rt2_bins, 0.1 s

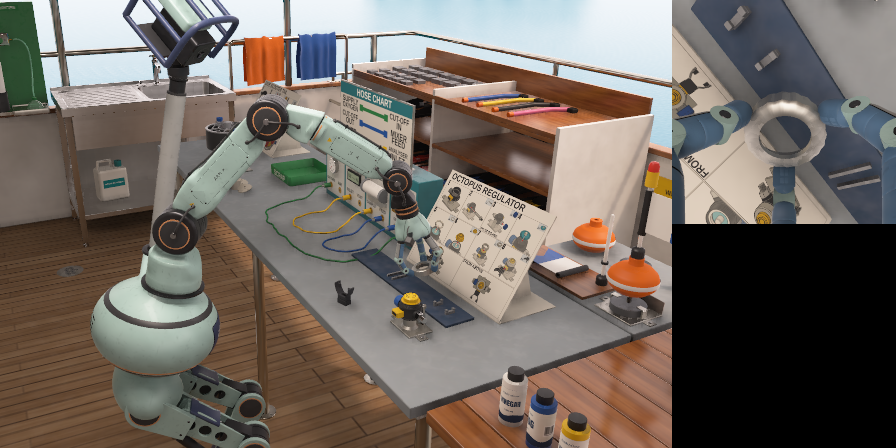R 576 -146 104, 29 -7 -96, -61 76 -24, 53, tips 0 -34 146, 31 18 146, -30 17 146. Base. Camera 50 -1683 883, 17 91 -38, 98 -19 0

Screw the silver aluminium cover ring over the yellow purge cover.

0 121 116 135 125 122 130 186 128 128 128 128 128 128 128 128 128 128 128 128
